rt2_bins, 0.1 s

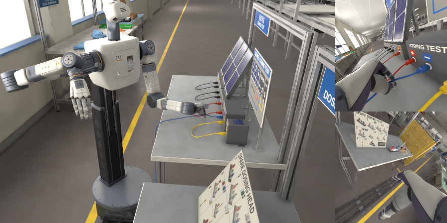R 364 -422 325, 0 0 -100, 91 -42 0, 96, tips 15 -12 123, 21 106 124, 4 106 125, -13 107 122, -28 104 102. L 474 343 43, 14 50 -85, 44 -81 -40, 0, tips 15 -37 124, 16 -56 125, 6 -43 74, -10 -40 66, -21 -39 59. Base. Camera 1333 -987 863, -59 67 -45, 75 66 0

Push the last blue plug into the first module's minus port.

0 128 128 128 128 128 128 0 128 128 128 128 128 128 128 128 128 128 128 128 128 128 128 127 129 129 128 129 126 255 128 128 128 128 128 128 128 128 128 128 128 128 128 128 128 128 128 128
